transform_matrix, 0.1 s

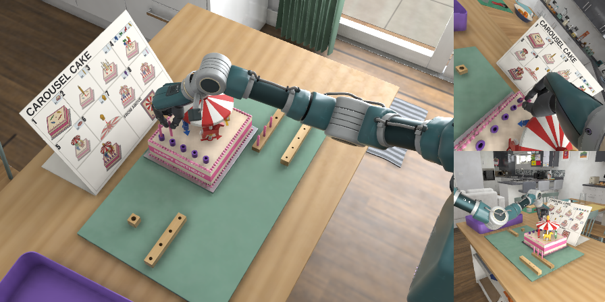R 739 -114 175, 6 2 -100, 94 34 6, 0, tips 16 38 125, 16 54 126, 6 44 66, -10 41 59, -21 41 54. Base. Camera 225 450 1143, 29 -48 -82, -86 -52 0
matrix: -0.341 0.938 0.060 0.739 0.940 0.341 0.019 -0.114 -0.002 0.063 -0.998 0.175; gripper: 0.000; thumb: 0.016 0.038 0.125; index: 0.016 0.054 0.126; middle: 0.006 0.044 0.066; ring: -0.010 0.041 0.059; little: -0.021 0.041 0.054
base: 0.000 0.000 0.000

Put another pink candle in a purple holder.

matrix: -0.341 0.938 0.065 0.738 0.940 0.340 0.020 -0.114 -0.003 0.068 -0.998 0.158; thumb: 0.017 0.044 0.123; index: 0.017 0.048 0.124; ring: -0.010 0.041 0.060; little: -0.021 0.040 0.054
